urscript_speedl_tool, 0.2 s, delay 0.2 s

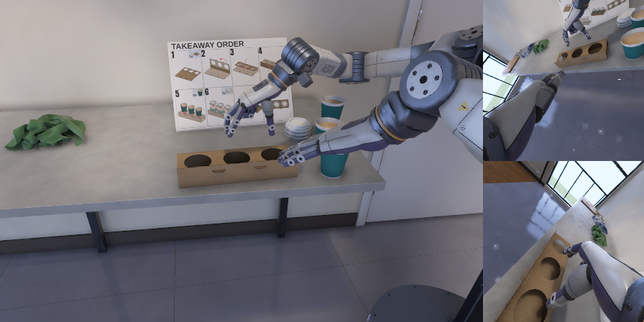R 25 396 790, -10 99 -2, -98 -10 -20, 96, tips 15 -11 123, 24 104 125, 6 105 125, -10 40 67, -21 39 60. L 165 326 459, 0 100 0, 76 0 -65, 31, tips 56 -104 75, 27 -144 96, 5 -156 100, -18 -144 98, -40 -123 85. Base. Camera 1279, 0 52 85, 100 0 0

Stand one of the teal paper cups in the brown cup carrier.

speedl(in_tool([0.052, -0.144, -0.011, 0.06, 0.02, -0.63]), a=5) # right
rq_move(9) # right
set_thumb([0.000, 0.000, 0.000]) # right
set_index([0.000, -0.008, 0.000]) # right
set_middle([0.000, -0.016, -0.001]) # right
set_ring([0.000, 0.000, 0.000]) # right
set_little([0.000, 0.000, 0.000]) # right
speedl(in_tool([0.000, 0.000, 0.000, 0.00, 0.00, 0.00]), a=5) # left
rq_move(174) # left
set_thumb([0.000, 0.000, 0.000]) # left
set_index([0.000, 0.000, 0.000]) # left
set_middle([0.000, 0.000, 0.000]) # left
set_ring([0.000, 0.000, 0.000]) # left
set_little([0.000, 0.000, 0.000]) # left
set_base([0.000, 0.000, 0.00])
